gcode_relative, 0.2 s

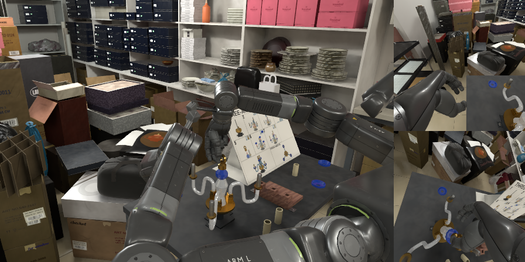R 542 139 227, -33 8 -94, 91 -23 -34, 44, tips 15 17 124, 24 76 125, 6 76 125, -10 40 66, -21 39 59. L 476 343 251, 30 -41 -86, -81 -58 0, 24, tips 15 -28 124, 24 -66 125, 6 -66 125, -10 -40 66, -22 -39 60. Base. Camera -192 635 666, 81 -47 -36, -50 -87 1

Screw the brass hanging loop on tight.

T1 G91 G1 X9.6 Y-6.3 Z-0.2 A0.0 B0.0 C0.0 S43.7
T2 G91 G1 X0.0 Y0.0 Z0.0 A0.0 B0.0 C0.0 S23.8
